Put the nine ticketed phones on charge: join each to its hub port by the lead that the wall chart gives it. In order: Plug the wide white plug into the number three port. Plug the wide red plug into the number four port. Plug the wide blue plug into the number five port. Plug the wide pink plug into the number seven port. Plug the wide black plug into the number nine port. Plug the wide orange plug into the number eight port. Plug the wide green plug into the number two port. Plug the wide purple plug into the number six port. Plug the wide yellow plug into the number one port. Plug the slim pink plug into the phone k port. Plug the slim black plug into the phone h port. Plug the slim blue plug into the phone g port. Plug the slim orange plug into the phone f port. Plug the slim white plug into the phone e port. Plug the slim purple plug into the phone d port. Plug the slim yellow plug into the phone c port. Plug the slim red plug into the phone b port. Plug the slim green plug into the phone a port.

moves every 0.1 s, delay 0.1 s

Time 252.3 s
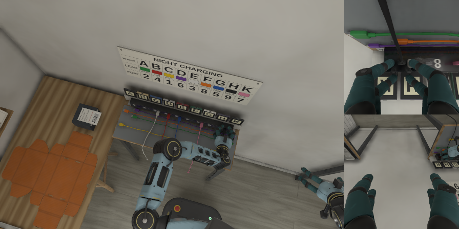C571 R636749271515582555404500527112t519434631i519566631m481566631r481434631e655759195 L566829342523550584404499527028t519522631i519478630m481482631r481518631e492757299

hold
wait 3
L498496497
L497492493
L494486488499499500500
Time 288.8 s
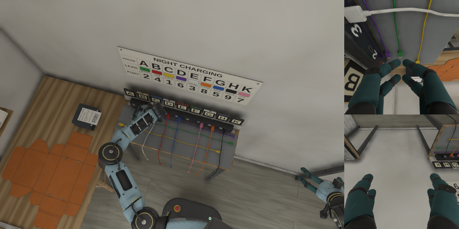C571 R636749271515582555404500527112t519434631i519566631m481566631r481434631e655759194 L450824361449584520463499407003t519510631i519490631m481491631r481509631e436751291

hold
hold
hold
hold
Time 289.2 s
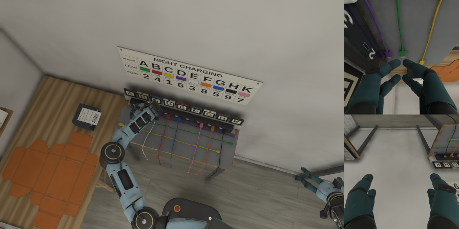C571 R636749271515582555404500527112t519434631i519566631m481566631r481434631e655758194 L447827364449584520463500407003t519510631i519490631m481491631r481509631e437753292

hold
hold
L500499498
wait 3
L500504499
L500510499
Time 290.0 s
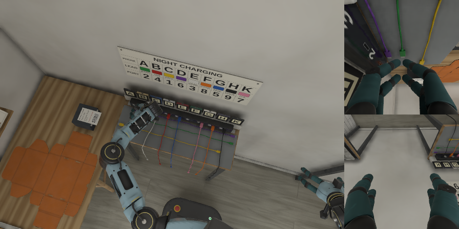C571 R636749271515582555404500527112t519434631i519566631m481566631r481434631e655758194 L447827364449584520463500407003t519510631i519490631m481491631r481509631e437753292

L500517498
L500522498
L499523498
L498519499
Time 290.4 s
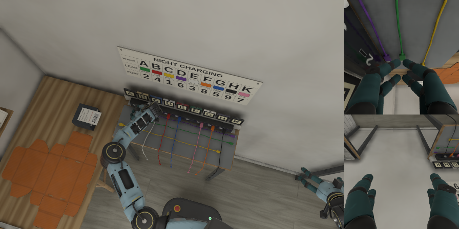C571 R636749271515582555404500527112t519434631i519566631m481566631r481434631e655758194 L447832363449584520463500407003t519510631i519490631m481491631r481509631e438755292

L492513501500499500500
L486507503501498500500
L478503505501496501500
L471501507501494502500
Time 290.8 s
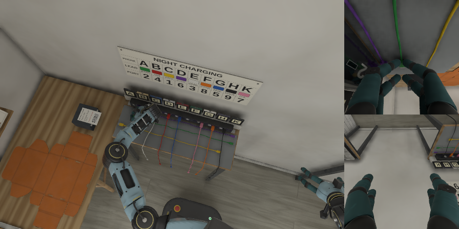C571 R636749271515582555404500527112t519434631i519566631m481566631r481434631e655758194 L445837364449584520464500407003t519510631i519490631m481491631r481509631e440757293

L466500508501493502500
L464499509501493502500
L463499509e504502502
L463499509501497501500
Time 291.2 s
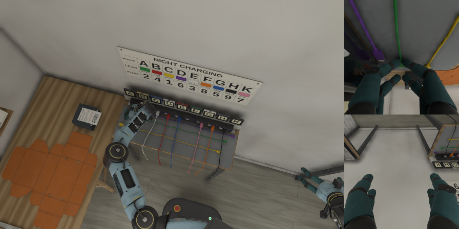C571 R636749271515582555404500527112t519434631i519566631m481566631r481434631e655758194 L437837366446583517469500405003t519510631i519491631m481491631r481509631e440759293

L464500508
L468500507
L476500506
L483500504
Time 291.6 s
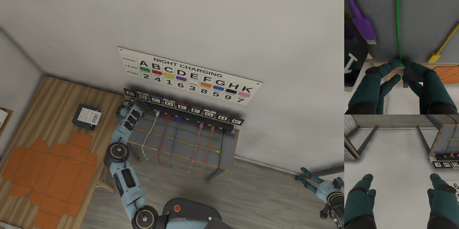C571 R636749271516582555404500527112t519434631i519566631m481566631r481434631e655759195 L424837370445582516473500404003t519510631i519491631m481491631r481509631e441759293

hold
L496499500t500506500i500494500m500494500r500506500
Lt500512500i500488500m500488500r500512500
Lr500512500
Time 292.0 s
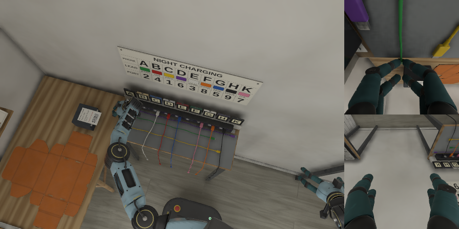C571 R636749271515582555404500527112t519434631i519566631m481566631r481434631e655759195 L420837371445582516473500404005t519510631i519490631m481490631r481510631e441760293

hold
Lm500496500
hold
hold
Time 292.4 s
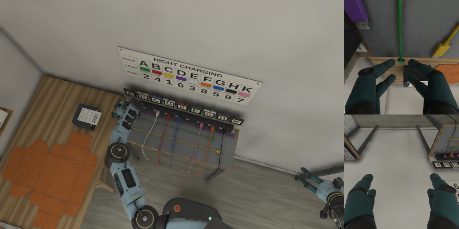C571 R636749271516582555404500527112t519434631i519566631m481566631r481434631e655759195 L420837371445582516473500404026t519521631i519479631m481479631r481521631e441760293

hold
hold
hold
hold
